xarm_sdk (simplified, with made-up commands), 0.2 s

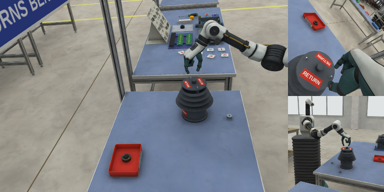R 520 -615 257, 0 0 -100, 100 5 0, 23, tips 15 21 124, 15 73 125, 6 43 74, -10 41 66, -21 39 59. Base. Camera 928 506 923, -10 -82 -56, -97 20 -12
arm.set_servo_cartesian([519.8, -615.4, 256.8, -179.9, 0.1, 92.7])
arm.set_gripper_position(200)
arm.move_thumb(14.8, 20.6, 124.2)
arm.move_index(15.0, 72.9, 125.5)
arm.move_middle(6.3, 43.4, 74.1)
arm.move_ring(-9.6, 40.6, 65.8)
arm.move_little(-20.9, 39.0, 59.4)
base.move(0.0, 0.0, 0.0)

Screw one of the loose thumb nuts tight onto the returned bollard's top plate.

arm.set_servo_cartesian([519.3, -616.0, 256.7, -179.9, 0.0, 92.7])
arm.set_gripper_position(196)
arm.move_thumb(15.0, 20.3, 124.2)
arm.move_index(15.4, 72.5, 125.1)
arm.move_middle(6.2, 43.5, 74.3)
arm.move_ring(-9.6, 40.6, 65.9)
arm.move_little(-20.6, 38.7, 60.1)
base.move(-14.2, -27.6, 0.9)
